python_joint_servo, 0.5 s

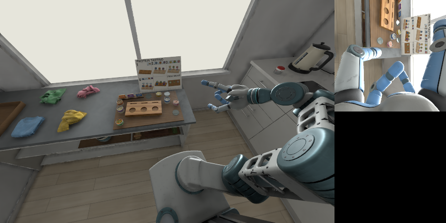R joints 119 -56 -15 124 -72 38 45, 308 -215 356, 68 31 -67, 59 -77 25, 63, tips 0 -41 157, 116 0 144, 0 41 158, 22 0 124. Torso joints 580. Base. Camera 10 139 765, 58 -20 -79, -32 -95 0
arm.servo_j([2.082, -0.969, -0.257, 2.170, -1.249, 0.667, 0.789])
arm.gripper.move(0.063)
arm.move_thumb(0.000, -0.041, 0.157)
arm.move_index(0.116, 0.000, 0.144)
arm.move_middle(0.000, 0.041, 0.158)
arm.move_ring(0.022, 0.000, 0.124)
torso.move(0.580)
base.move(0.000, 0.000, 0.000)

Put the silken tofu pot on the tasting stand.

arm.servo_j([2.087, -0.968, -0.256, 2.168, -1.255, 0.669, 0.789])
arm.move_index(0.117, 0.000, 0.144)
arm.move_middle(0.000, 0.041, 0.157)
arm.move_ring(0.025, 0.000, 0.115)
base.move(0.113, -0.006, -0.105)
